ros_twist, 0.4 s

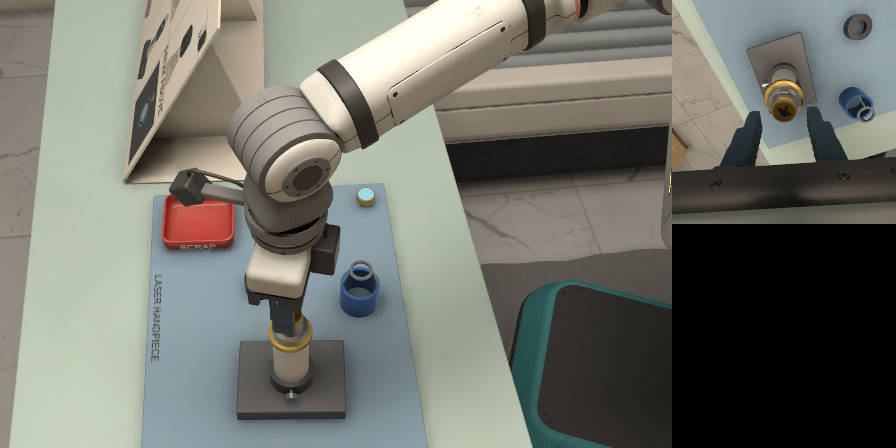R 555 509 185, 0 0 -100, 12 -99 0, 42. Camera 403 920 880, 16 -59 -79, -96 -29 3

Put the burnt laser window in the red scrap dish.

twist: {linear: {x: 0.000, y: 0.001, z: -0.034}, angular: {x: 0.00, y: 0.00, z: 0.00}}
gripper: {position: 0.038}
